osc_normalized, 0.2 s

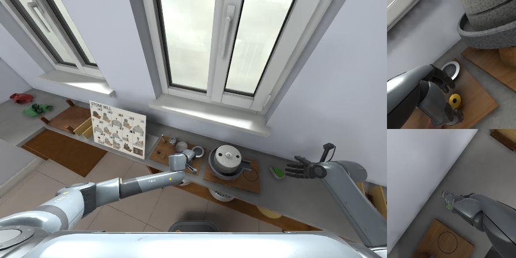R 407 -455 180, 50 64 -58, 1 -68 -73, 9, tips 71 87 86, 30 109 119, 6 116 126, -18 110 120. L 482 21 37, -1 0 -100, -92 38 1, 50, tips 17 -14 124, 27 -80 125, 6 -80 125, -13 -40 67. Base. Head 0 50. Camera 128 0 782, 64 0 -77, 0 -100 0

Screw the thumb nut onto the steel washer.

[0.000, 0.000, 0.000, 0.000, 0.000, 0.000, 0.81, 0.000, 0.000, 0.000, 0.000, 0.000, 0.000, 0.000, 0.000, 0.000, 0.000, 0.000, 0.000, 0.002, 0.005, -0.050, 0.000, 0.000, 0.000, -0.03, 0.000, 0.000, 0.000, 0.000, 0.000, 0.000, 0.000, 0.000, 0.000, 0.000, 0.000, 0.000, 0.000, 0.000, 0.000, 0.000, 0.000]
